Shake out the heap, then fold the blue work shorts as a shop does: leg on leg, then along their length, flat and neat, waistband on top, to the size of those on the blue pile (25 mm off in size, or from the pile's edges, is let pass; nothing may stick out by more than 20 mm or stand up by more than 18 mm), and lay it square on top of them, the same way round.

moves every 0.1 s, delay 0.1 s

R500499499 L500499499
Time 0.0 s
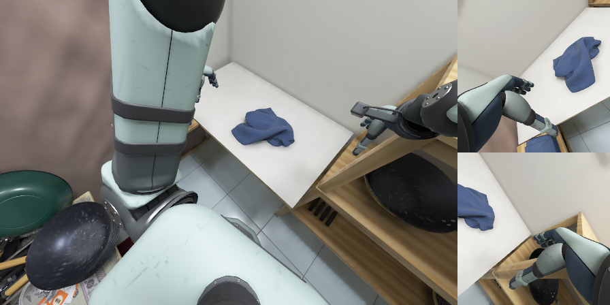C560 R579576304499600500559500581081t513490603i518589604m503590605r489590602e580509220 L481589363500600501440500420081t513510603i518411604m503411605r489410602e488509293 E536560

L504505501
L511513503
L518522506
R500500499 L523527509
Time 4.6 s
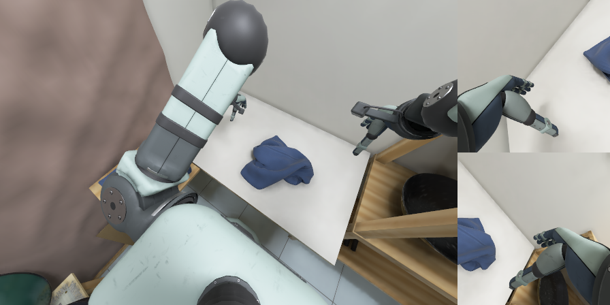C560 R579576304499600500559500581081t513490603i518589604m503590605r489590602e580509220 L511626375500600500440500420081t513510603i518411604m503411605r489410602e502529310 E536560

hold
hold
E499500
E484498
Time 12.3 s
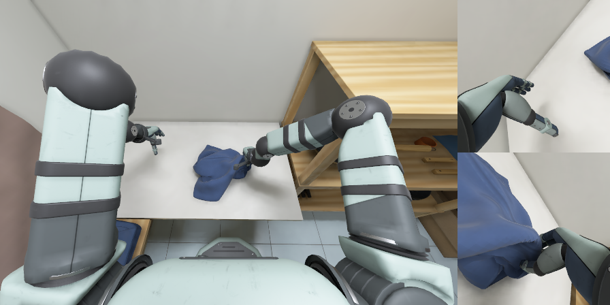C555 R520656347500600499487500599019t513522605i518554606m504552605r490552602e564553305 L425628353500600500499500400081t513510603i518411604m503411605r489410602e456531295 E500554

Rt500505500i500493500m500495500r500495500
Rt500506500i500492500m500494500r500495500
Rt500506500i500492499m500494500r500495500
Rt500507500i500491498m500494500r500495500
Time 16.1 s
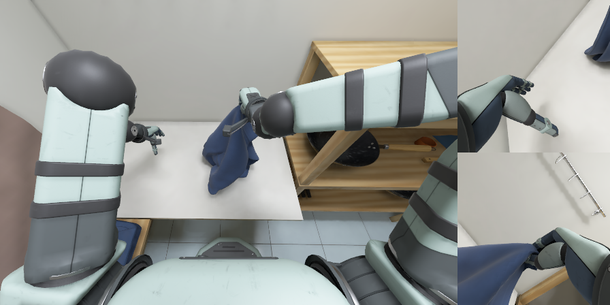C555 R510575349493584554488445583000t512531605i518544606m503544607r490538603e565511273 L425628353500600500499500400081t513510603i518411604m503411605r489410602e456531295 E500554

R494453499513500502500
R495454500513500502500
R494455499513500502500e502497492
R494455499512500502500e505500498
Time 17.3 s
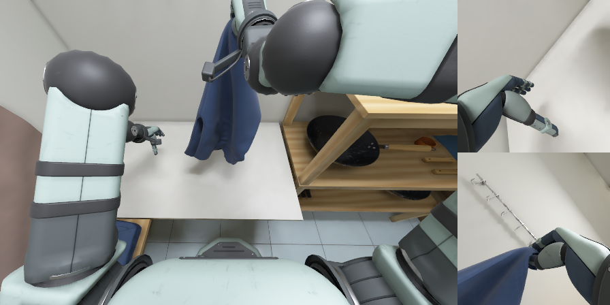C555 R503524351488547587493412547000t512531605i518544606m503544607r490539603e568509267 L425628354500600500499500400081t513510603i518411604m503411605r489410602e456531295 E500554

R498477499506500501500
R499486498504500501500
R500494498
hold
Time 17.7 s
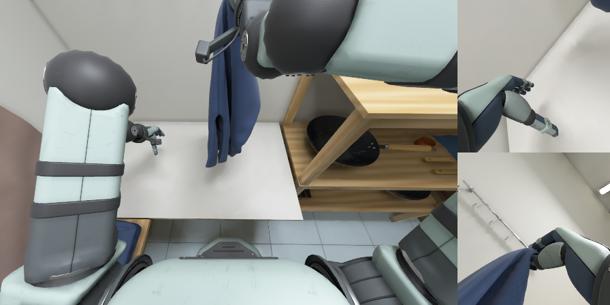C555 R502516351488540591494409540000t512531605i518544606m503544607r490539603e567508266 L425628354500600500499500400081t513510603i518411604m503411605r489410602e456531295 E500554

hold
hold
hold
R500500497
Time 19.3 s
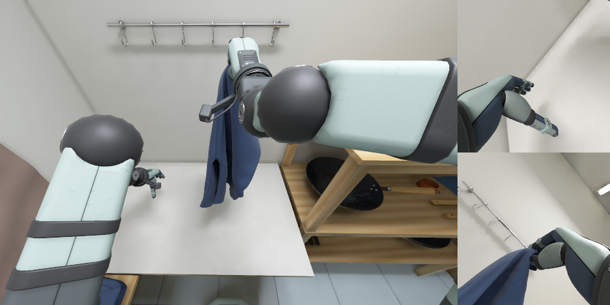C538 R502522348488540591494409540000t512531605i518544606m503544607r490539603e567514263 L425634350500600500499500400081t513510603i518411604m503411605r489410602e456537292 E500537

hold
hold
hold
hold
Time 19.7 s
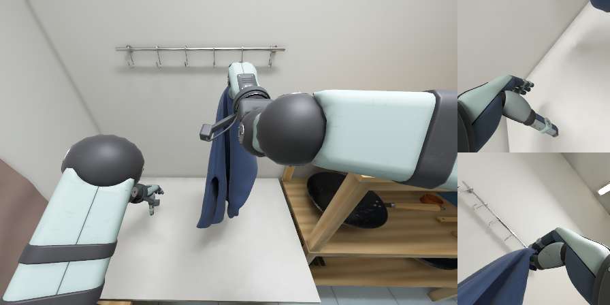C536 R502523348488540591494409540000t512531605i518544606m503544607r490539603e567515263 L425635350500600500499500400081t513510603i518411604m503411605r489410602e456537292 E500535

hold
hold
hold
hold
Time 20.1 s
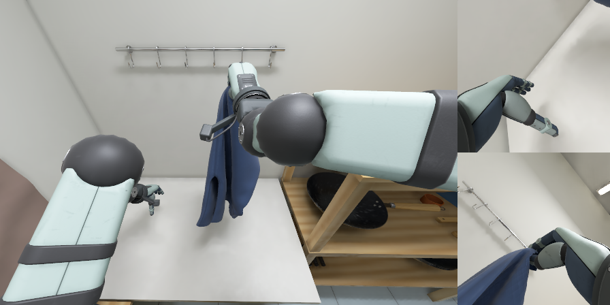C536 R502523348488540591494409540000t512531605i518544606m503544607r490539603e567515263 L425635350500600500499500400081t513510603i518411604m503411605r489410602e456537292 E500535

hold
hold
hold
hold
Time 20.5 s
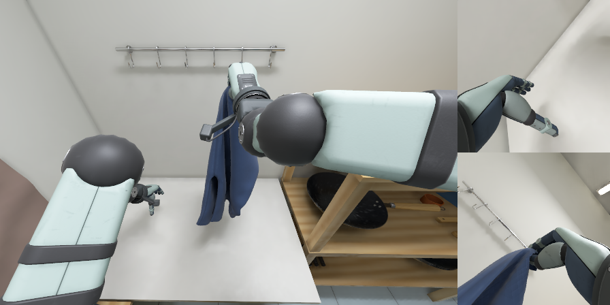C536 R502523348488540591494409540000t512531605i518544606m503544607r490539603e567515263 L425635350500600500499500400081t513510603i518411604m503411605r489410602e456537292 E500535

hold
hold
hold
hold
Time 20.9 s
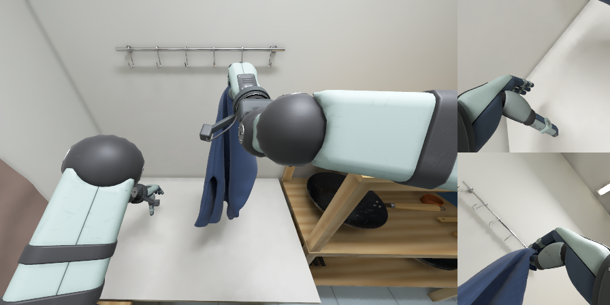C536 R502523348488540591494409540000t512531605i518544606m503544607r490539603e567515263 L425635350500600500499500400081t513510603i518411604m503411605r489410602e456537292 E500535

hold
hold
hold
hold
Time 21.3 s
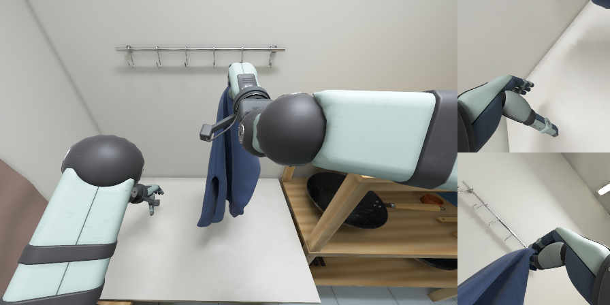C536 R502523348488540591494409540000t512531605i518544606m503544607r490539603e567515263 L425635350500600500499500400081t513510603i518411604m503411605r489410602e456537292 E500535

hold
hold
hold
hold
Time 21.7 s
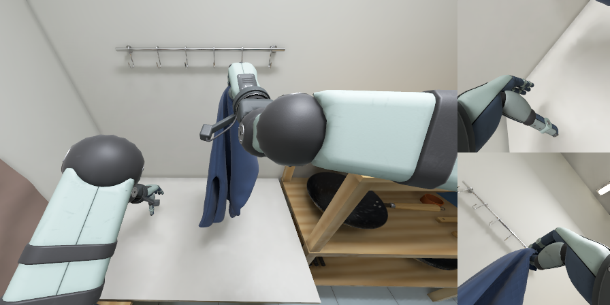C536 R502523348488540591494409540000t512531605i518544606m503544607r490539603e567515263 L425635350500600500499500400081t513510603i518411604m503411605r489410602e456537292 E500535

hold
hold
hold
hold
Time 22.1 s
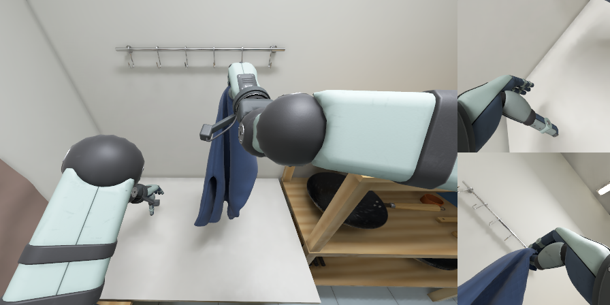C536 R502523348488540591494409540000t512531605i518544606m503544607r490539603e567515263 L425635350500600500499500400081t513510603i518411604m503411605r489410602e456537292 E500535

hold
hold
hold
hold
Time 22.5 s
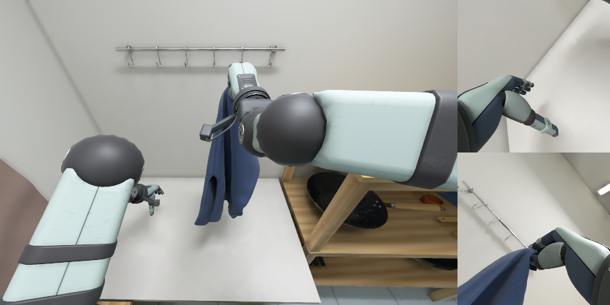C536 R502523348488540591494409540000t512531605i518544606m503544607r490539603e567515263 L425635350500600500499500400081t513510603i518411604m503411605r489410602e456537292 E500535

hold
hold
hold
hold
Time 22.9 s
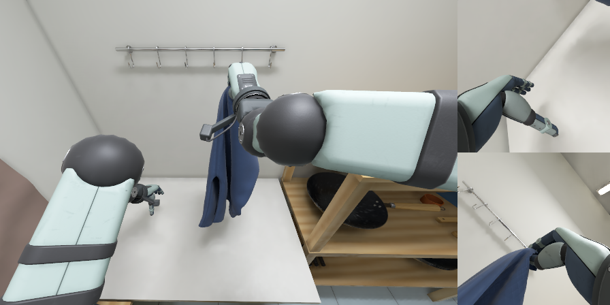C536 R502523348488540591494409540000t512531605i518544606m503544607r490539603e567515263 L425635350500600500499500400081t513510603i518411604m503411605r489410602e456537292 E500535

hold
hold
hold
hold
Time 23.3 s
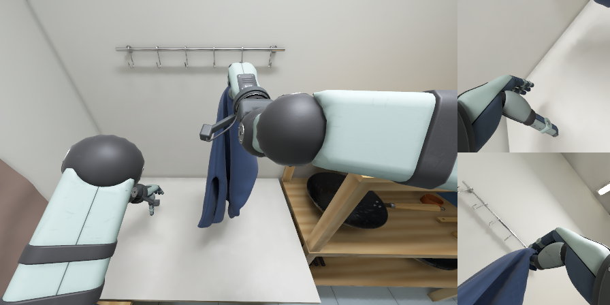C536 R502523348488540591494409540000t512531605i518544606m503544607r490539603e567515263 L425635350500600500499500400081t513510603i518411604m503411605r489410602e456537292 E500535

hold
hold
hold
hold
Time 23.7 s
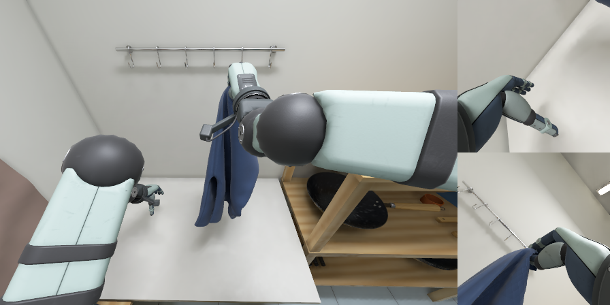C536 R502523348488540591494409540000t512531605i518544606m503544607r490539603e567515263 L425635350500600500499500400081t513510603i518411604m503411605r489410602e456537292 E500535

hold
hold
hold
hold
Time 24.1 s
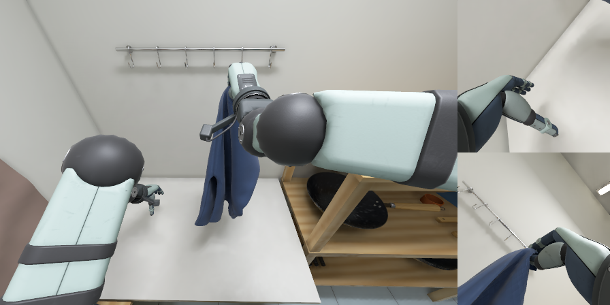C536 R502523348488540591494409540000t512531605i518544606m503544607r490539603e567515263 L425635350500600500499500400081t513510603i518411604m503411605r489410602e456537292 E500535

hold
hold
hold
hold
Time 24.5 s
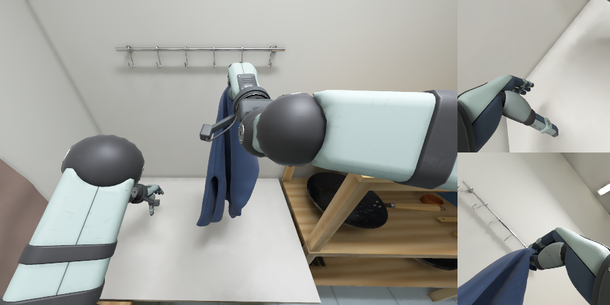C536 R502523348488540591494409540000t512531605i518544606m503544607r490539603e567515263 L425635350500600500499500400081t513510603i518411604m503411605r489410602e456537292 E500535

hold
hold
hold
hold
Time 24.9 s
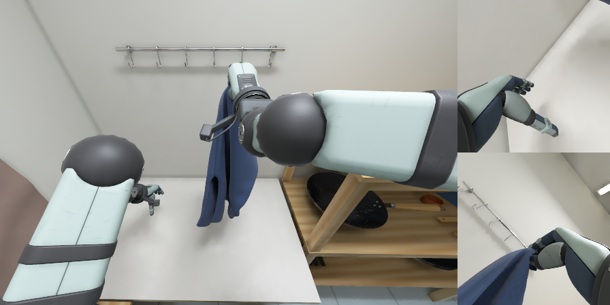C536 R502523348488540591494409540000t512531605i518544606m503544607r490539603e567515263 L425635350500600500499500400081t513510603i518411604m503411605r489410602e456537292 E500535

hold
hold
hold
hold
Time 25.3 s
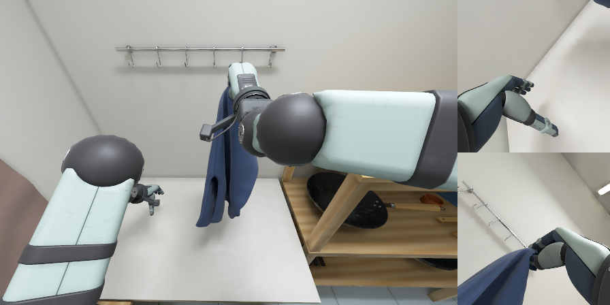C536 R502523348488540591494409540000t512531605i518544606m503544607r490539603e567515263 L425635350500600500499500400081t513510603i518411604m503411605r489410602e456537292 E500535

hold
hold
hold
hold
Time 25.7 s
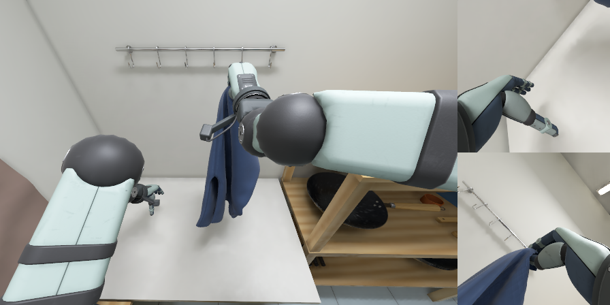C536 R502523348488540591494409540000t512531605i518544606m503544607r490539603e567515263 L425635350500600500499500400081t513510603i518411604m503411605r489410602e456537292 E500535

hold
hold
hold
hold
hold
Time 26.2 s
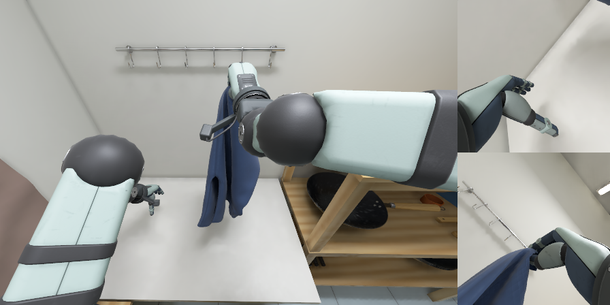C536 R502523348488540591494409540000t512531605i518544606m503544607r490539603e567515263 L425635350500600500499500400081t513510603i518411604m503411605r489410602e456537292 E500535

hold
hold
hold
hold
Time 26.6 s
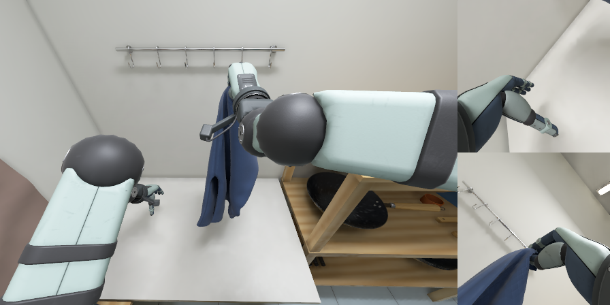C536 R502523348488540591494409540000t512531605i518544606m503544607r490539603e567515263 L425635350500600500499500400081t513510603i518411604m503411605r489410602e456537292 E500535

hold
hold
hold
hold
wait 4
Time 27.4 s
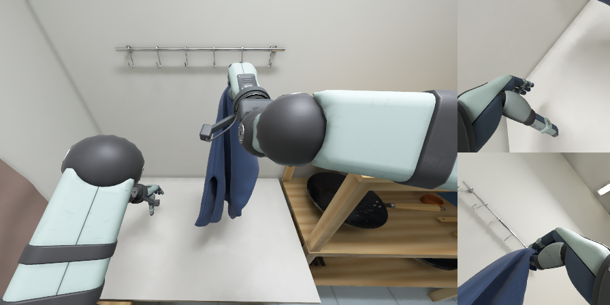C536 R502523348488540591494409540000t512531605i518544606m503544607r490539603e567515263 L425635350500600500499500400081t513510603i518411604m503411605r489410602e456537292 E500535

hold
hold
hold
hold
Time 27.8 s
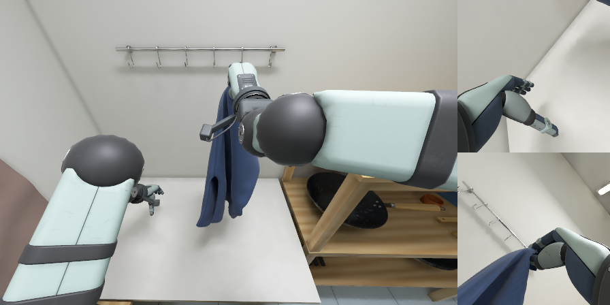C536 R502523348488540591494409540000t512531605i518544606m503544607r490539603e567515263 L425635350500600500499500400081t513510603i518411604m503411605r489410602e456537292 E500535

hold
hold
L501493502500500496500
L501486504500500492500
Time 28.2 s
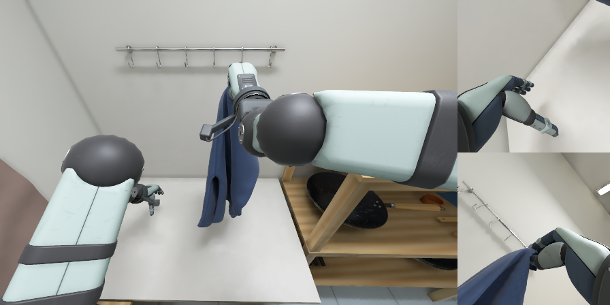C536 R502523348488540591494409540000t512531605i518544606m503544607r490539603e567515263 L425634350500600500499500400081t513510603i518411604m503411605r489410602e455537292 E500535

L501480506500500489500
L501479507500500488500
L502477509500500486500
L503475510500500485500
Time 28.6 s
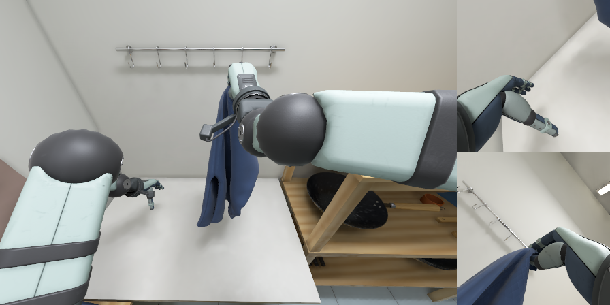C536 R502523348488540591494408540000t512531605i518544606m503544607r490539603e567515263 L426627353516599500499500400081t513510603i518411604m503411605r489410602e446533290 E500535

L503472510500500483500
L502471511500500483500
L502470511500500482500
L503469512501500481500
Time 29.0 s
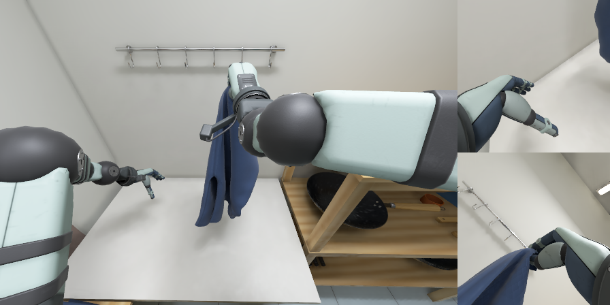C536 R502523348488540591494409540000t512531605i518544606m503544607r490539603e567515263 L428615358539592499499499400081t513510603i518411604m503411605r489410602e433532287 E500535

L503469512501500481500
L504469512500500481500
L504469512500500481500
L504468512500500480500
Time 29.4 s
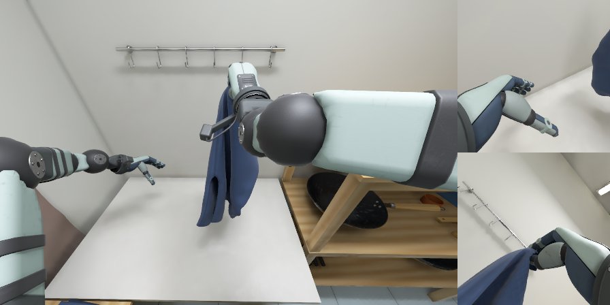C536 R502523348488540591494409540000t512531605i518544606m503544607r490539603e567515263 L430602364562578499499500400081t513510603i518411604m503411605r489410602e419536285 E500535

L504469512500500481500
L504470512500500481500
L505471511500500482500
L504472511500500482500
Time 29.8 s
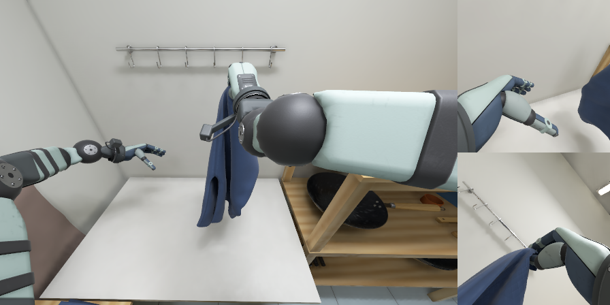C536 R502523348488540591494409540000t512531605i518544606m503544607r490539603e568515263 L432589369581558499499500400081t513510603i518411604m503411605r489410602e408544285 E500535

L505473510500500483500
L504475509500500484500
L504476508500500486500
L504478507500499487500
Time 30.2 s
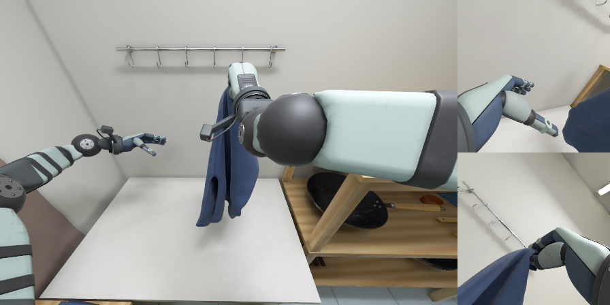C536 R502523348488540591494409540000t512531605i518544606m503544607r490539603e568515263 L433578374593537498498499400081t513510603i518411604m503411605r489410602e403554286 E500535

L504481506501499488500
L504485504501500490500
L503490502500500494500
hold
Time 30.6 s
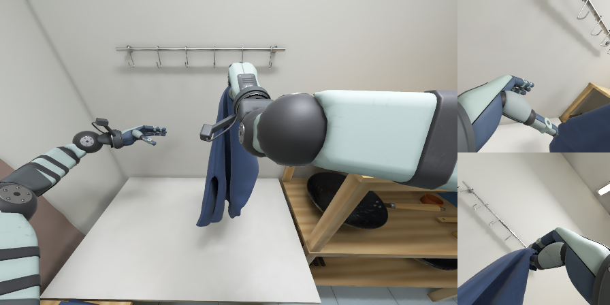C536 R502523348488540591494409540000t512531605i518544606m503544607r490539603e568515263 L434571377597523499499500400081t513510603i518411604m503411605r489410602e402559288 E500535

Ri496472483
hold
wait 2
L503499497
hold
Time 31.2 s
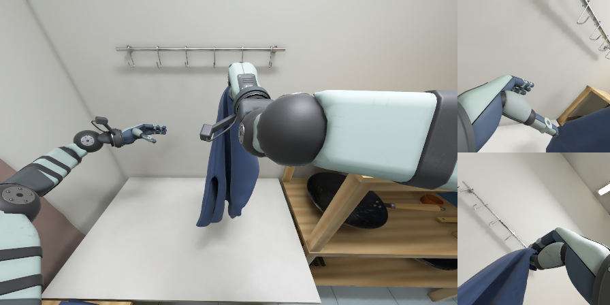C536 R502523348488540591494409540000t512531605i518544606m503544607r490539603e568515263 L434570377598522499499500400081t513510603i518411604m503411605r489410602e402559288 E500535

L503499497
hold
hold
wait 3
R501500498e500498504 L502500497e502501503
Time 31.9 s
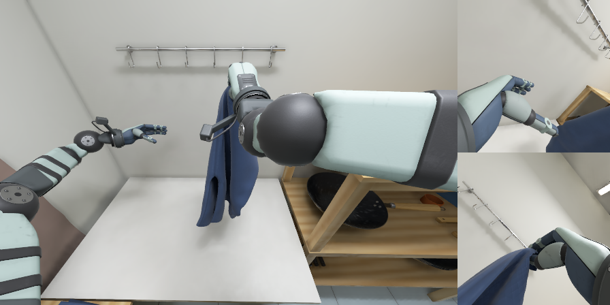C536 R502523348488540591494409540000t512531605i518544606m503544607r490539603e568515263 L435570377598522499499500400081t513510603i518411604m503411605r489410602e402558288 E500535

Re500495505 Le502498504
Re499491506 Le501496503
Re498488506 Le500494503
Re497486506 Le499493503
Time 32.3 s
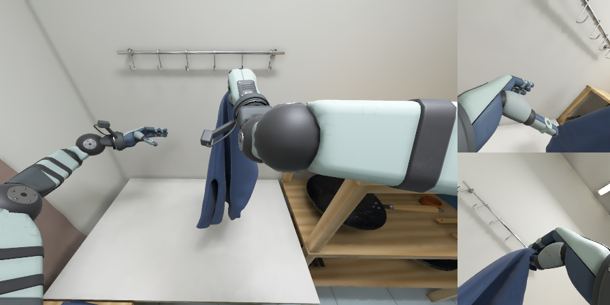C536 R502526348488540591494409540000t512531605i518544606m503544607r490539603e567516264 L435574376598522499499500400081t513510603i518411604m503411605r489410602e403560288 E500535

Re496484507 Le500492504
Re495483508 Le500492504
Re494482509 Le500492504
Re493483509 Le500493504
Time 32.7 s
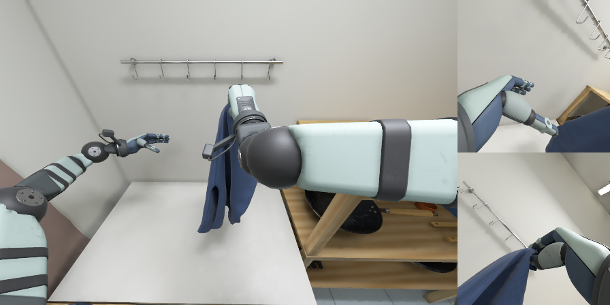C536 R502535348488540591494408540000t512531605i518544606m503544607r490539603e565517267 L435583376598522499499500400081t513510603i518411604m503411605r489410602e402563289 E500535

Re492483509 Le500494504
Re491483509 Le500494504
Re490483510 Le500495504
Re489484510 Le500495504
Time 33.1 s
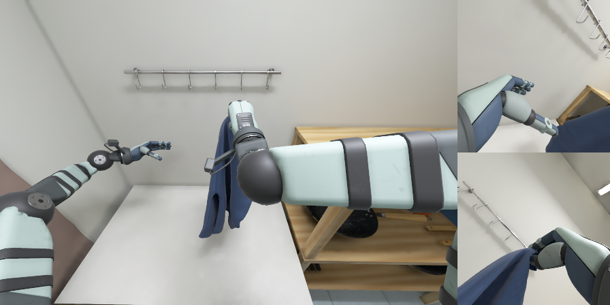C536 R502544348488540591494409540000t512531605i518544606m503544607r490539603e561518270 L435591376598522499499500400081t513510603i518411604m503411605r489410602e402567290 E500535

Re488485510 L502498498e501496504
R501499497e488486509 Le501497504
Re490489508
R501498498500500500500e493492506 Le501501502
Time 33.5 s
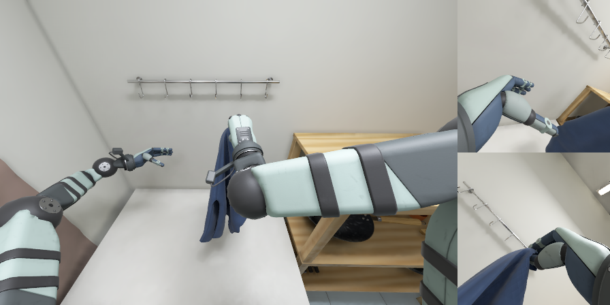C536 R502550347488540591494409540000t512531605i518544606m503544607r490539603e556519273 L435598376598522499499500400081t513510603i518411604m503411605r489410602e402572291 E500535

Re495494506
hold
hold
hold
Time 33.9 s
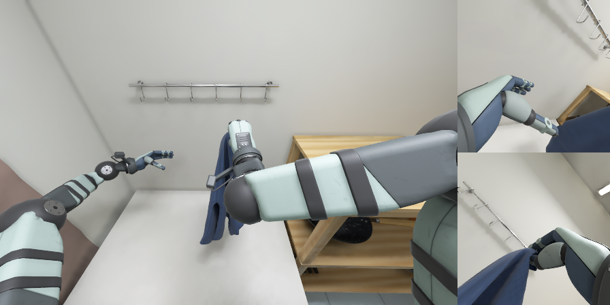C536 R502553348488541591494409540000t512531605i518544606m503544607r490539603e555520274 L435601376598522499499500400081t513510603i518411604m503411605r489410602e402574292 E500535

hold
hold
hold
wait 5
R501503502499496500500 L501501495501500503500
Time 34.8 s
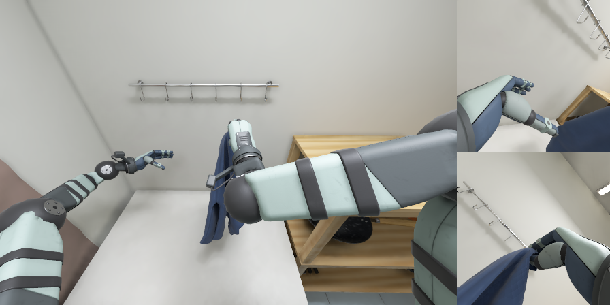C536 R502553348488541591494409540000t512531605i518544606m503544607r490539603e555520274 L435601376598522499499500400081t513510603i518411604m503411605r489410602e402573292 E500535

R501504505499492500500 L500504493501501505500
R502504507499490500500e546509503 L501506492501501507500
R502503508499490499500e544509499 L501506492501501507500
R501503508498490499500e535508496 L499506491501501508500
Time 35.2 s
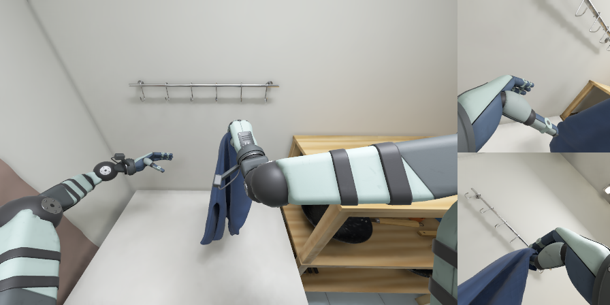C536 R502555351479542588489409541000t512531605i518544606m503544607r490539603e566522275 L434603374596529498498501400081t513510603i518411604m503411605r489410602e403571291 E500535

R499502508498489499500e525506495 L498507490501501508500
R497502509498487500500e518506498 L497507490501501508500
R498502511499485500500e513508503 L497509490501501509500
R499504514499483499500 L498511489501501511500
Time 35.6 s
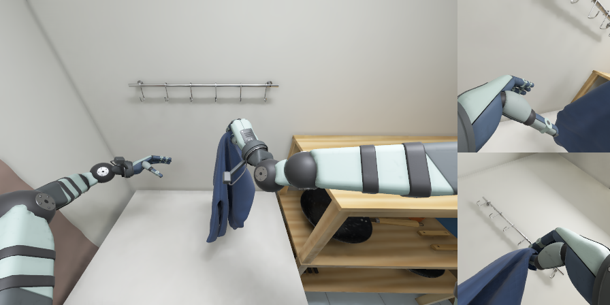C536 R500557355466545583481411541000t512531605i518544606m503544607r490539603e578525274 L433607371592540497496502400081t513510603i518411604m503411605r489410602e403566290 E500535

R500504516498482499500 L498512487501502512500
R499504516498481499500 L498512487501502513500
R498504516498481499500 L497513486501502514500
R498505516498481499500 L497514486502502514500
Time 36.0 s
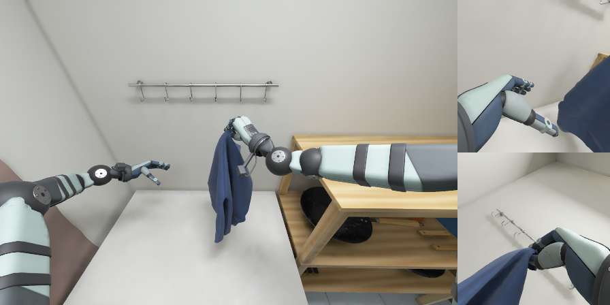C536 R499559363445548568468412536000t512531605i518544606m503544607r490539603e581531279 L430614366582557496493502400081t513510603i518411604m503411605r489410602e406557290 E500535

R498505516498482499500 L497514486502502514500
R497506516498483499500 L497514485502502514500
R497505515498483499500 L496515485501502514500
R497505514498484499500 L496515485501502514500
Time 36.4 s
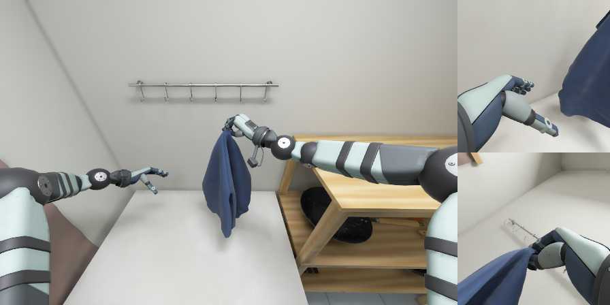C536 R497562370431551551458414529000t512531605i518544606m503544607r490539603e580540287 L428621361569572496490503401081t513510603i518411604m503411605r489410602e412550290 E500535

R498504513498485499500 L497515486502502515500
R498504511498486499500 L497515485502502515500
R498502510498488499500 L497515485501502515500
R499503507498491499500 L497515485501502514500
